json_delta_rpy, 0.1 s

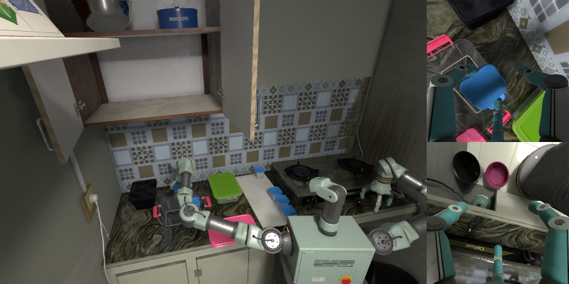R 325 -399 1014, 0 0 -100, 0 100 0, 118, tips 0 -67 147, 58 34 146, -58 34 146. L 470 686 1050, 41 32 -85, 87 13 47, 83, tips 0 49 147, 43 -25 147, -43 -25 147. Base. Camera -636 398 1864, 90 6 -43, 4 -100 -4

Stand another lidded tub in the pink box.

{"left": {"position": {"x": -3.6, "y": 10.0, "z": -4.8}, "rotation": {"roll": 0.4, "pitch": 0.2, "yaw": -0.1}, "grip": 0.48, "index": {"index_x": -0.9, "index_y": 0.0, "index_z": -0.8}}}
